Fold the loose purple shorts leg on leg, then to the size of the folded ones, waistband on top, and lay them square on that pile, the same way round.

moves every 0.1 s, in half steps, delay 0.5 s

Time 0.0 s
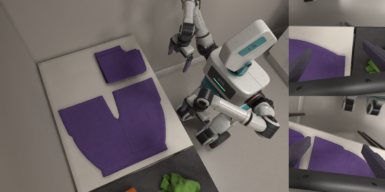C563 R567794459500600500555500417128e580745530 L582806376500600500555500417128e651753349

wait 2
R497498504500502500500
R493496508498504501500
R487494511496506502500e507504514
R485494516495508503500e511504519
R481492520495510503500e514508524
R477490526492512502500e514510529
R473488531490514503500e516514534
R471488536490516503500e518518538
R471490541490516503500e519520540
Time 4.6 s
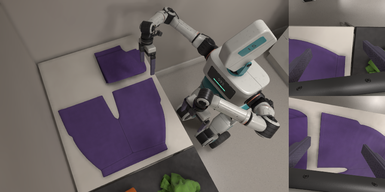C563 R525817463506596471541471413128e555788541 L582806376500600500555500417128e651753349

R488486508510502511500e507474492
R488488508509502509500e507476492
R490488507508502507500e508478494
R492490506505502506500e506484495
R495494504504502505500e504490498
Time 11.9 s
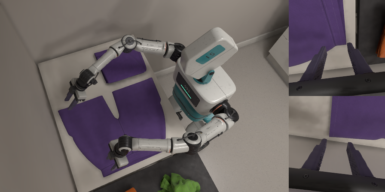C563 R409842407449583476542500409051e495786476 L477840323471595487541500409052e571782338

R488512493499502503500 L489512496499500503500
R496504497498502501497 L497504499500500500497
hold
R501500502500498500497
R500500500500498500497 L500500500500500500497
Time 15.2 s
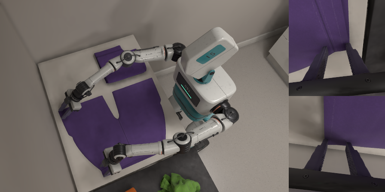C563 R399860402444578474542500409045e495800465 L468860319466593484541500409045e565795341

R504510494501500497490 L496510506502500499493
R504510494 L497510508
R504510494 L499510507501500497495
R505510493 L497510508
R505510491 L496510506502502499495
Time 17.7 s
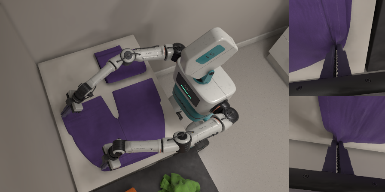C563 R402854399442577474541500409004e495795468 L467857324464592483541500409004e566792341

R524460513498500505500 L516474506500500504500
R526458512497500504500 L516476506498500505500
R528458513497500504500 L517476507497500504500
R529458515498500505500 L519474507497500504500
R531458514498500505500 L520474508498500505500
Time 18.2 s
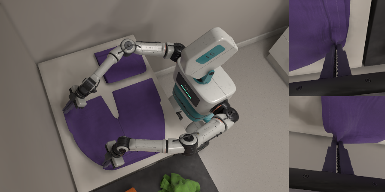C563 R408844401439574472542500409004e495785478 L471851325461590482541500409004e572784336

R531460514498500505500 L520476508498500505500
R532460516498500505500 L520476508498500505500
R533460518498500505500 L521476508496500506500
R535460517496500506500 L522476509496500506500
R536460516496500506500 L522476509498500505500
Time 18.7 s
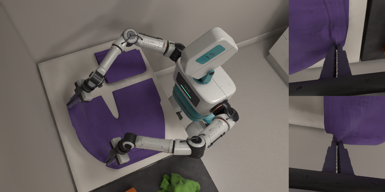C563 R415833404436571470542500409004e497778487 L475844327457588480542500409004e577778332

R535462517498500505500e518478533 L521476508498500505500
R535462517498500505500 L522476509498500505500
R537462518498500505500 L522476509498500505500
R539464517496500506500 L523478511496500506500e526474499
R539464517496500506500 L523480511496500506500
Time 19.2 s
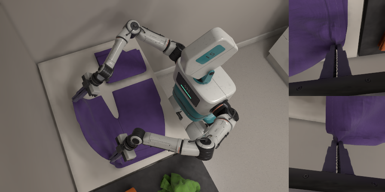C563 R425821409431565468542500409004e502772499 L481837330451584478541500409004e587770328

R538466519498500505500 L523480511498500505500
R538466519498500505500 L525480510497500504500
R539466517498500505500 L525480510497500504500
R540468519498500505500 L523480511498500505500
R540470519498500505500 L525480510498500505500
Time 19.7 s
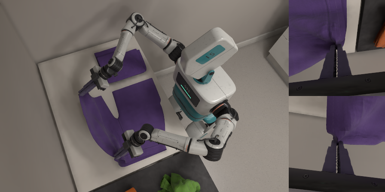C563 R436810414428560466542500409004e506767508 L487831333446581476541500409004e594764326

R540470519498500505500 L526482512498500505500
R540472519498500505500e520492524 L523482511498500505500
R540474519498500505500 L523486511497500504500
R539476517497500504500 L522486509497500504500
R537478518497502504500 L522486509497500504500
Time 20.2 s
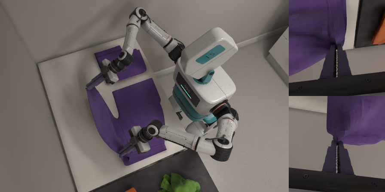C563 R446801419424555465542500409004e511766517 L494825336442577474541500409004e602760325

R536480516498500505500 L523488511497500504500
R534482515 L520490510497500504500
R532486516499500503500e500512513 L520492508499500503500e518490500
R531488514 L519492507499500503500e518490500
R526492512499500503500 L515494508499500503500e515494499
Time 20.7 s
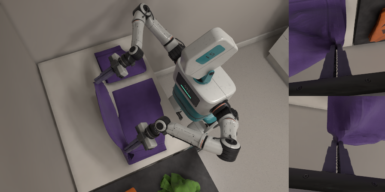C563 R456795424422551464542500409004e515766522 L500821338439574472541500409004e607758324

R522492509499500503500 L514498507499500503500e511496499
R512496506 L508498503
hold
R500502500
hold
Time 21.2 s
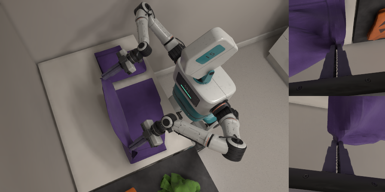C563 R466790428420548463542500409004e517768527 L506819341436571471541500409004e613755324

hold
hold
hold
hold
hold
